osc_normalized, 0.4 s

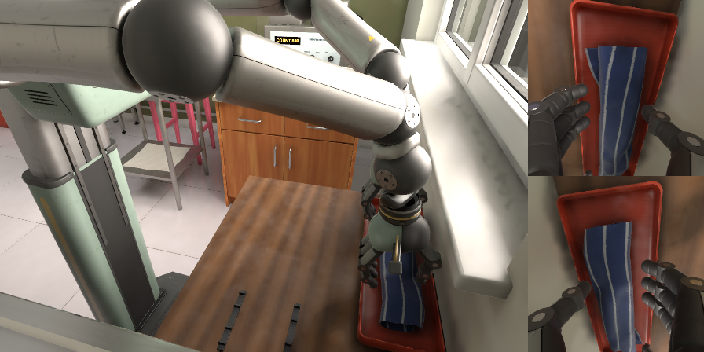R 695 -78 75, 16 7 -98, -99 -3 -16, 63, tips 0 -41 145, 23 39 147, 0 40 147, -23 40 147. L 685 99 73, 17 -6 -98, 98 6 16, 64, tips 0 41 145, 23 -42 147, 0 -40 147, -23 -40 146. Base. Camera 609 -531 557, -28 78 -55, 94 33 -2

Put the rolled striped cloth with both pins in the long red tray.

[-0.457, -0.124, 0.228, -0.004, 0.049, 0.000, -0.01, 0.000, 0.000, 0.000, 0.000, 0.000, 0.000, 0.000, 0.000, 0.000, 0.000, 0.000, 0.000, -0.470, 0.082, 0.232, 0.007, 0.047, 0.001, -0.01, 0.000, 0.000, 0.000, 0.000, 0.000, 0.000, 0.000, 0.000, 0.000, 0.000, 0.000, 0.000, 0.000, 0.000, 0.000]
